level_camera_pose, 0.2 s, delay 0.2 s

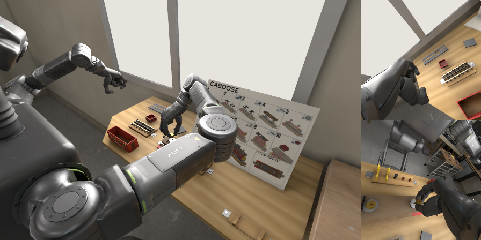R -51 490 617, -2 100 1, -94 -1 -34, 10, tips 15 35 125, 24 59 125, 6 60 125, -10 42 56, -22 42 51. L -320 389 825, 0 100 0, -65 0 -76, 23, tips 17 -20 106, 17 -74 107, 6 -44 74, -10 -40 66, -21 -39 59. Base. Camera 586, -2 56 82, 100 3 0
R487622404498600501406499466010t500500500i500500500m500500500r500500500l500500500 L420597456500600500435500424023t500500500i500500500m500500500r500500500l500500500 B500500500

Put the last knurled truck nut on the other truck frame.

R487624404498600501406499467000t501512497i499495498m500494498r499500501l501499501 L420597456500600500435500424024t500501500r500500499
